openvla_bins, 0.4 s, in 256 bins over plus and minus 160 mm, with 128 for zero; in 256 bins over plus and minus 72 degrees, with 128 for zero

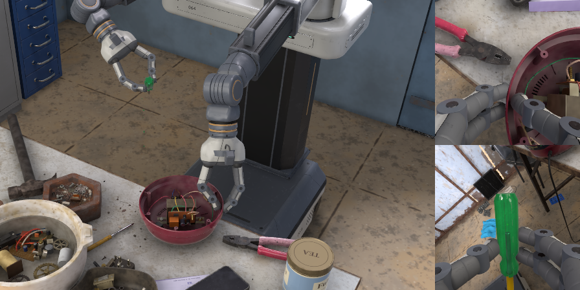R -176 -157 1600, 63 77 -1, -77 62 -16, 14, tips 0 -15 144, 12 17 147, -12 15 146. L 11 125 1368, 0 98 21, -99 2 -13, 0, tips 0 12 145, 12 -5 147, -12 -7 146. Camera 1753, 6 -80 -60

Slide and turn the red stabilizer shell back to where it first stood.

124 138 124 97 59 135 1 128 128 128 128 128 128 128 128 128 126 141 111 127 140 137 0 128 123 125 128 132 126 128 132 125
